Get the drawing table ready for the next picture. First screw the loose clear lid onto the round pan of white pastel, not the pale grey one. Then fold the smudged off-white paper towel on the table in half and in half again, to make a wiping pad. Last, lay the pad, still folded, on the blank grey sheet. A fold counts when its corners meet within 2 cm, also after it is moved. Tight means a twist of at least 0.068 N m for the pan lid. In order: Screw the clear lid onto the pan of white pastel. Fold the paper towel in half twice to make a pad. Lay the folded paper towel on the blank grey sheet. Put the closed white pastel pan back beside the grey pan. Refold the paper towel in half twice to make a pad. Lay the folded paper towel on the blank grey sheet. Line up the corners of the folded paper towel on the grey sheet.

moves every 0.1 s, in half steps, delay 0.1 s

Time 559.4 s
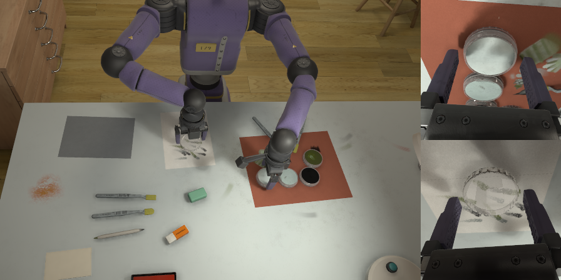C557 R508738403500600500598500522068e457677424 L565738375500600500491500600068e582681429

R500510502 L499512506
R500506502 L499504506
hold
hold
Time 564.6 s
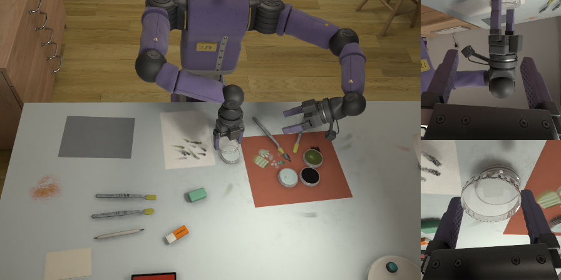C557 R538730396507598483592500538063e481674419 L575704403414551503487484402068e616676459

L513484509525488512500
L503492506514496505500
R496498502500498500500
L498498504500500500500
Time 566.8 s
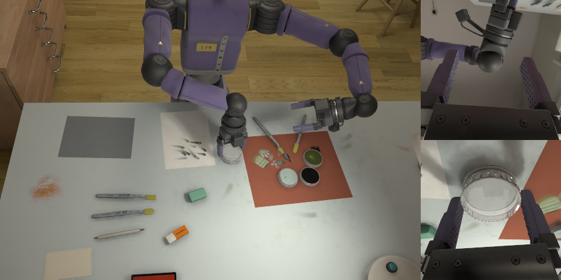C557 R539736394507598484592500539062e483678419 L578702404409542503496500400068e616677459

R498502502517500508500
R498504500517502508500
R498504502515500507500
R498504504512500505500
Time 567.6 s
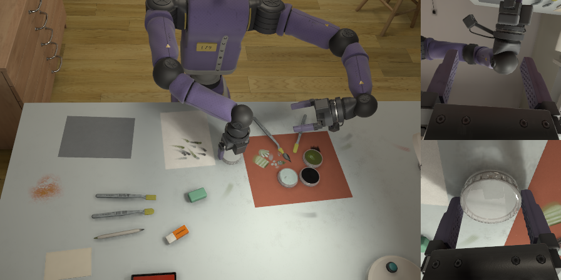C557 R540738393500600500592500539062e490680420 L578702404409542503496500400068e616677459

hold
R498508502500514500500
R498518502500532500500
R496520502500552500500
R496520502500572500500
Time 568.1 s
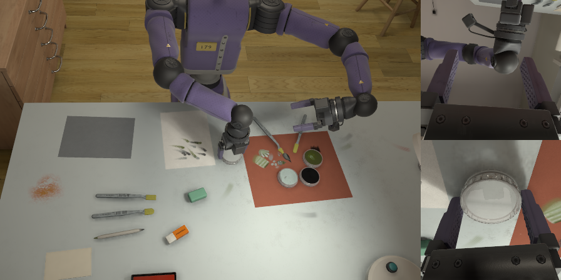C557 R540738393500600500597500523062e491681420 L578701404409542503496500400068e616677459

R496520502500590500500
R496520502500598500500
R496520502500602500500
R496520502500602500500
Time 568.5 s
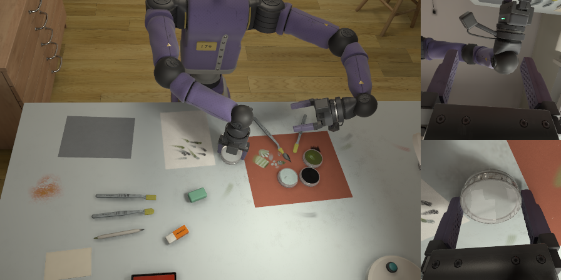C557 R540738393500600500590500456062e491681420 L578702404409542503496500400068e615677458

R496520502500602500500
R496520504500602500500
R496518504500602500500
R494518503500602500500
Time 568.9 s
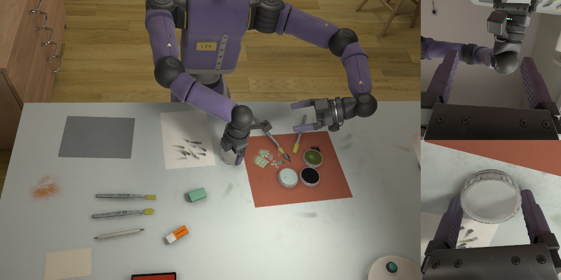C557 R540738393500600500533500406062e491681420 L578702404409542503496500400068e615677458

R494518503500602500500 L498496504
R494518503500602500500
R494518503500602500500e506502501
R496518504500602500500
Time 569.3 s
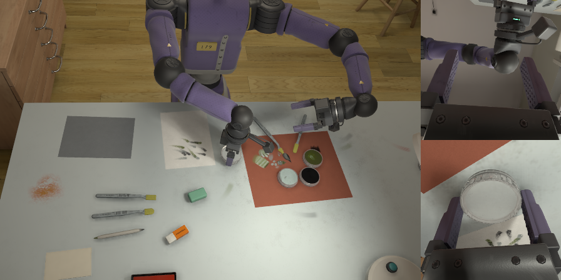C557 R540738393500600500457500410062e491680420 L578701404409542503496500400068e616677458

R496518506500602502500
R496518506500602500500
R496518506500602500500
R496518506500602502500
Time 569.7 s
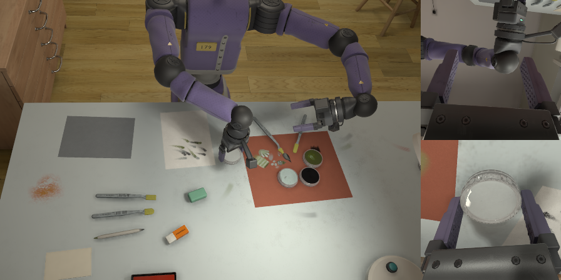C557 R540738393500600500406500466062e491679420 L578701404409542503496500400068e616677459

R496518506500602500500
R496518506500600500500
R497518506500586500500
R498518504500566500500
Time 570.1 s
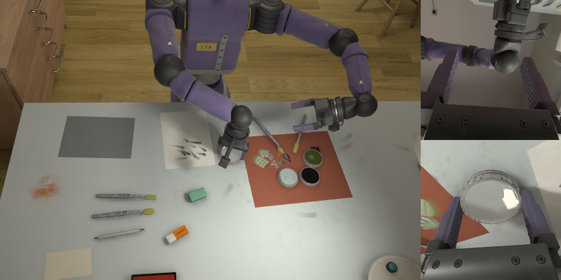C557 R539738393500600500408500540062e491678420 L578701404409542503496500400068e616677459

R498518504500538500500
R498518504500514500500
hold
hold
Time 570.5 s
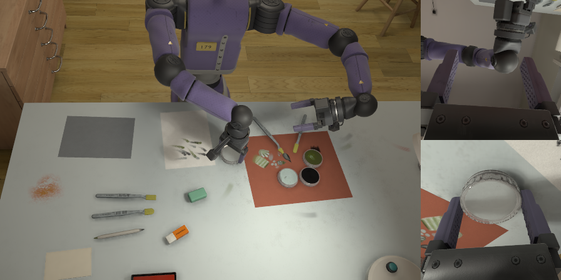C557 R540738393500600500420500560062e491678420 L578701404409542503496500400068e616677458

R496508504500502500510
R496502504
R498500504
R498496504500500500500
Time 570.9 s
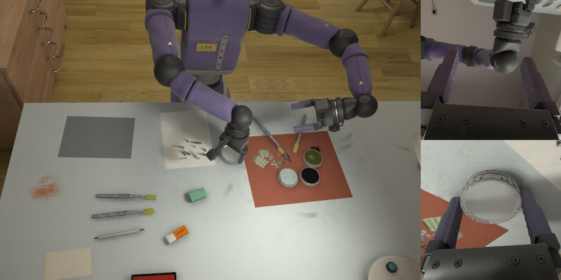C557 R540738393500600500420500560068e491678420 L578702404409542503496500400068e616677459

R497490506
R496484506500502500500
R485478509500508500500
R473474514500516500500
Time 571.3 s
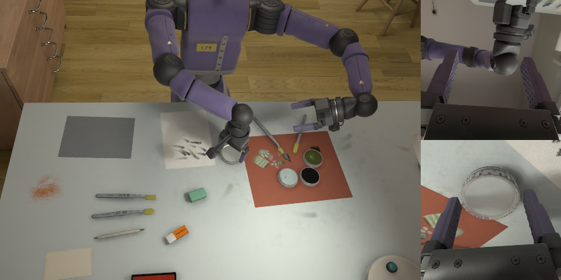C557 R538735394500600500422500562068e489676420 L578701404409542503496500400068e616677459

R450476522500530500500
R429482532500544500500
R415486537500552500500
R408488540502558500500
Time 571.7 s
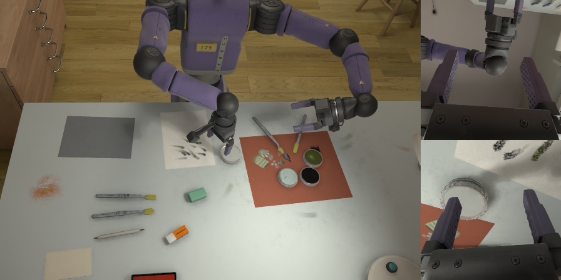C557 R525731400500600499444501583068e473671420 L578701404409542503496500400068e616677459

R410488540502558500500e420480523 Le495502490
R419490537502552500500
R439494527502538502500
R460496517502524502500
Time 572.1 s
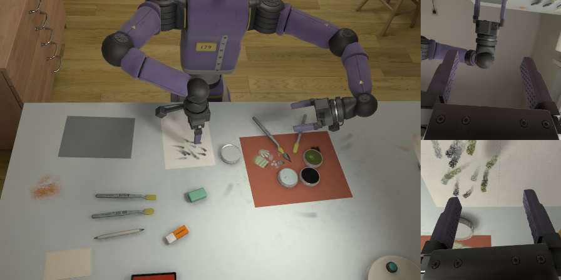C557 R508729407500600500479500598068e456667426 L578701404409542503496500400068e616677459

R481498508500512500500
R494500505500504500500
R498500504
hold
R498500502
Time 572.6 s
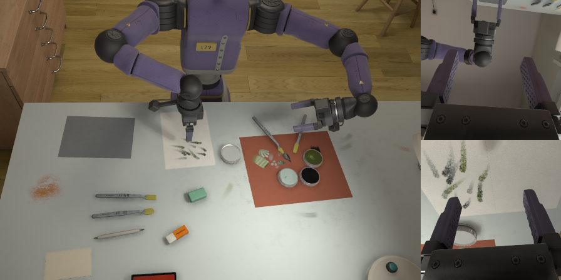C557 R506729408500600500485500599068e454667427 L578701404409542503496500400068e616677459

R498508502
R498520502
R498534502
R498542502
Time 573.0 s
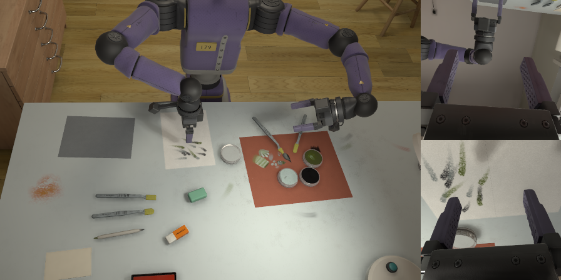C557 R505733408500600500484500599068e455669426 L578701404409542503496500400068e616677459

R498538502
R498528502
R498518504
R498508502
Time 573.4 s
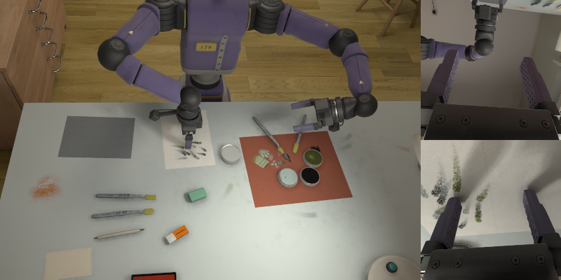C557 R505740408500600500485500599068e455673425 L578701404409542503496500400068e616677459

R498502502
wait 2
R498502502500500500490
R498502502500500500490
R498504502500500500490
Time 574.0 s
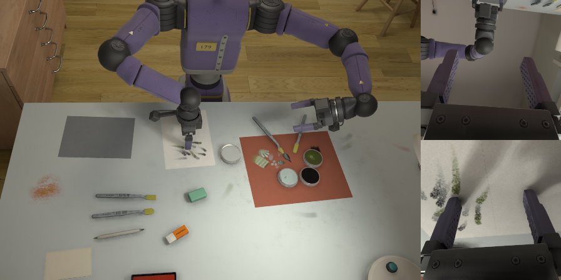C557 R505740408500600500485500599067e455673425 L578701404409542503496500400068e616677459

hold
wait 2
R500504504500500500490
R500504504500500500490
R498504502500500500497
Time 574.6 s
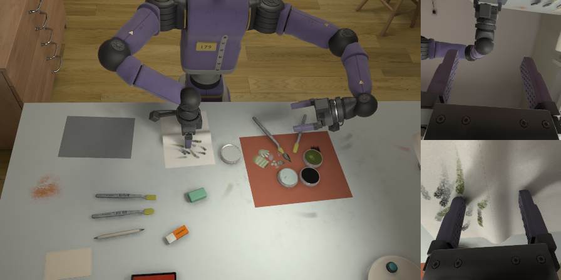C557 R506740408500600500485500599049e456673425 L578701404409542503496500400068e616677459

R498504502500500500503
R498502504500500500494
R498502504500500500490
R498502504500500500490
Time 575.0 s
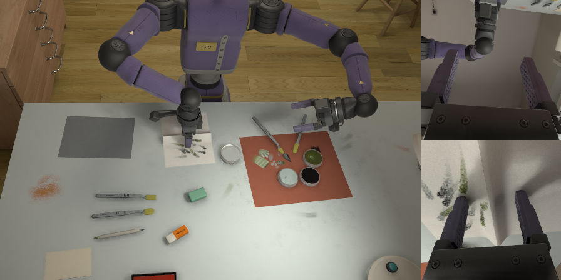C557 R506740408500600500485500599052e456673425 L578702404409542503496500400068e616677459

hold
R498502502
hold
R498500504500500500492
R498496502
R498494502500500500490
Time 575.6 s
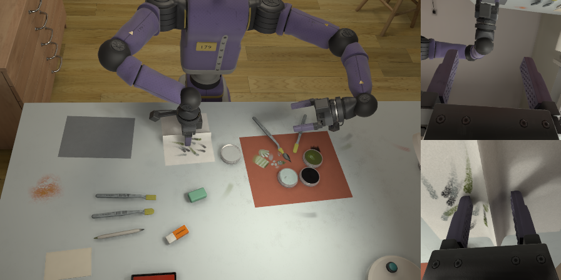C557 R505740408500600500485500599042e455673425 L578701404409542503496500400068e616677459

R498492504500500500490
R498490504500500500490
R500486502500500500490
R500484502500500500490
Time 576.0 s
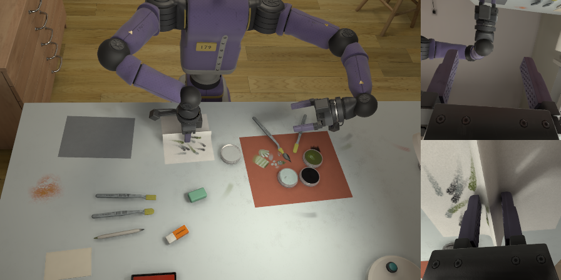C557 R505738408500600500485500599018e455672426 L578701404409542503496500400068e616677459

R498484502500500500491
R498482502500500500494
R498480502
R498480502
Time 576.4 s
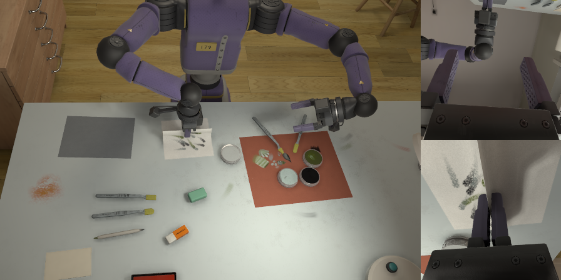C557 R505734408500600500485500599002e455670426 L578701404409542503496500400068e616677459

R498480502
R498474502
R498464502
R498456504e499476506
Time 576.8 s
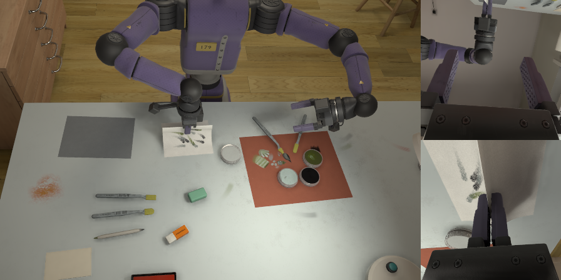C557 R505729408500600500485500599002e454667427 L578701404409542503496500400068e616677459

R498454504e501474506
R500458502
R500470502
R498484502500500500508
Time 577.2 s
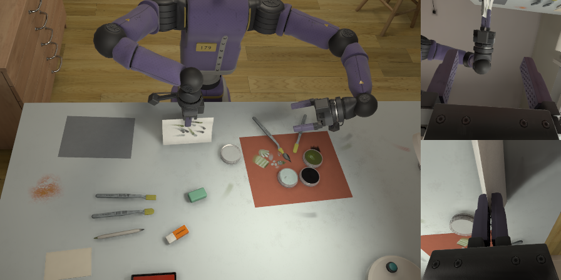C557 R506720408500600500485500599002e454662428 L578701404409542503496500400068e616677459

R498496502
R498510502
R498524502
R498530502
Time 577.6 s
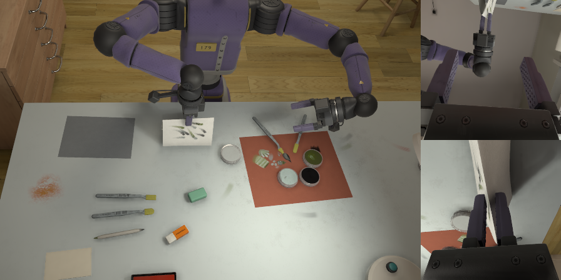C557 R506720408500600500485500599010e454663428 L578701404409542503496500400068e616677459

R498530504
R498528504500500498497
R498524502
R498516502498500500495
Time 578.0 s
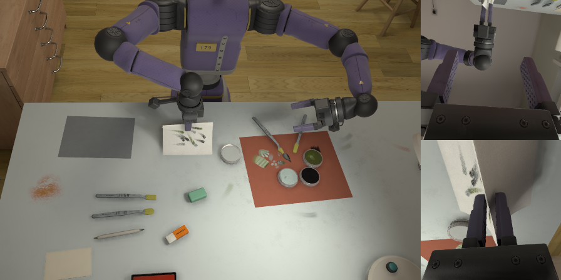C557 R505727408500600501485499599010e454667427 L578701404409542503496500400068e616677459

hold
hold
R498500502
hold
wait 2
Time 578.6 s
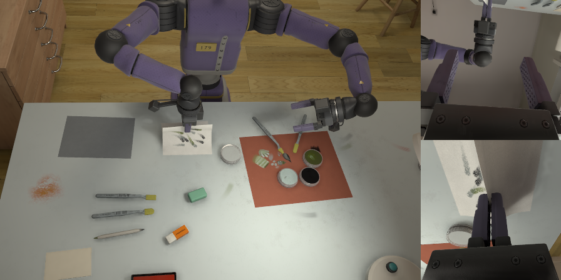C557 R505729408500600500485500599002e454667427 L578701404409542503496500400068e616677459

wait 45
R498494502 L490498503500500502500
R498486504 L480494504
R500474502500494498500 L463490505499500506500
R504464500501484494500 L445486505499500510500
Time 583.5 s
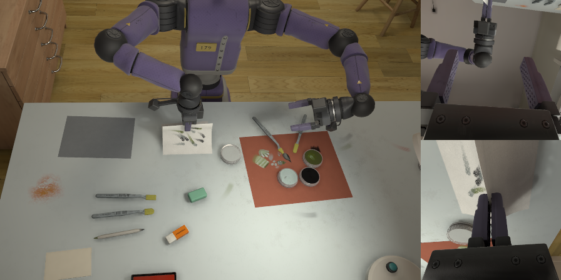C557 R506726408501600500483500598002e454666427 L574701404408540503496500400068e616677459

R508462501499470490500 L431482504501500512500
R512462501497454486500 L425480506501500514500e493496485
R516464499493442483500 L423482505501500514500
R518466500492438481500 L423482505501500514500
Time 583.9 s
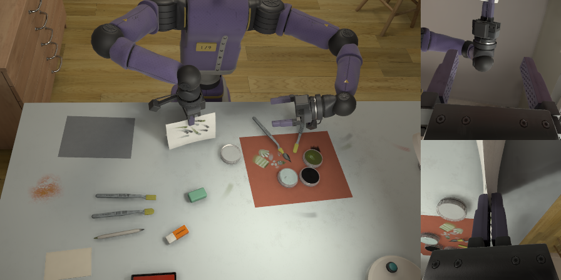C557 R509717407511599499452506587002e452664429 L558697405405530504496500400068e615677458

R518468500490436479500 L425480506501500514500
R518466500488436479500 L425480506499500514500
R518466500484438481500 L423480505499498514500
R518466500482438480500 L423480505501498514500
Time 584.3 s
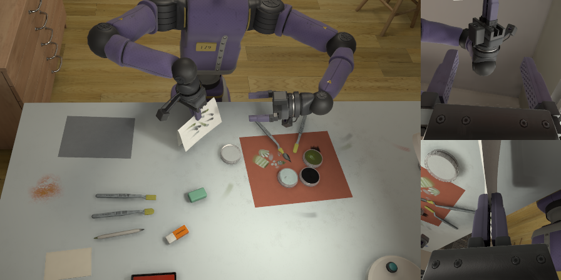C557 R513710407526596499419523553002e449665430 L542693405402520504496500400068e613678454

R518468500480440480500 L425482506501500514500
R518468500480444480500 L429482506501500514500
R514474499481454484500e500502500 L441484505499500510500
R510482501487470491500e500500500 L459488505499500508500
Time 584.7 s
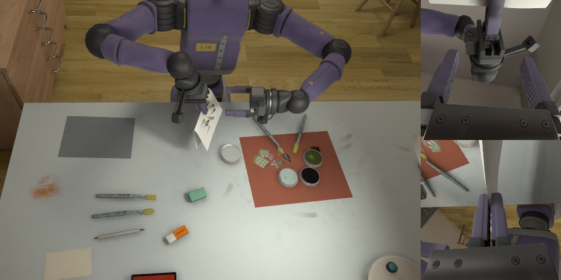C557 R517703406540592499409540512002e448666431 L527689406401511504496500400068e609680448

R506488503492484495500e502500498 L478494504
R504494502496494498500 L492496503
R500500502498498498500 L498498502
hold
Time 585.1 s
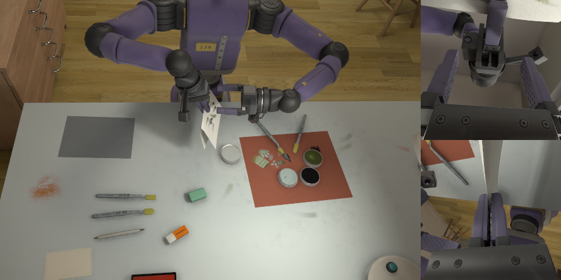C557 R518702406542591498409542503002e447666431 L524689406400509504496500400068e608680447

hold
R500498504
hold
L502498502
hold
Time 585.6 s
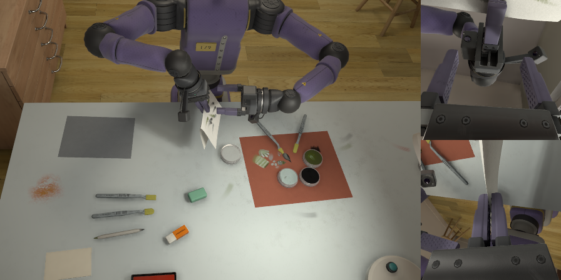C557 R518702406542591498410542503002e447666431 L524689406400509504496500400068e608680447

hold
hold
R492506501501500508500 L500500504
R484516503501500516500
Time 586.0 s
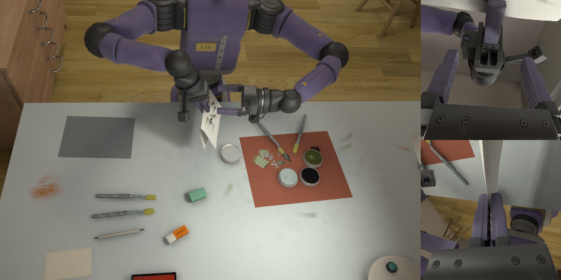C557 R517703406540592499408540503002e448666431 L524689406400509504496500400068e608680447

R472530504500500528500
R459540505501500538500 L500498502
R455544504502500542500
R459542505501500540500
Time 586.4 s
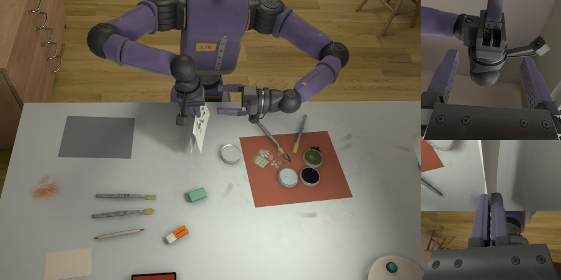C557 R509711406515599500401515504002e450665429 L524689406400509504496500400068e608680447

R470538503500500528500
R482532504501500516500
R492522503501500508500
R498512502500500502518
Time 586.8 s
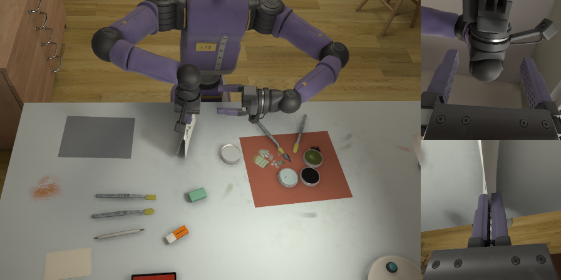C557 R504718406500600500400500504002e453667428 L524689406400509504496500400068e608680447

hold
hold
hold
R500500502500500500536
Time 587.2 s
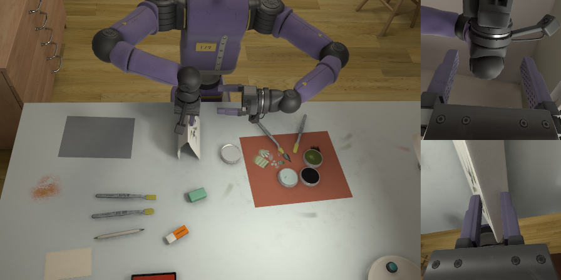C557 R504719406500600500400500504020e452667428 L524689406400509504496500400068e608680447

hold
hold
hold
hold
